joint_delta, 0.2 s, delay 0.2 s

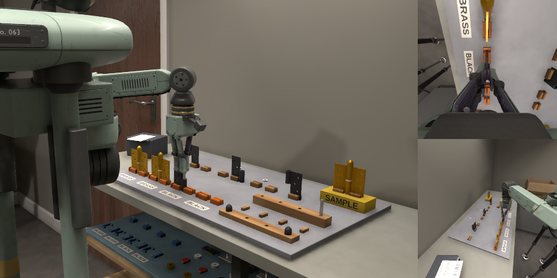R joints -76 105 70 127 66 96 42, 574 56 89, 0 0 -100, 99 -10 0, 7. Torso joints 619. Base. Camera -294 -798 425, 74 64 -21, 66 -75 2

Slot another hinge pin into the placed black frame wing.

R499493513506513492499494
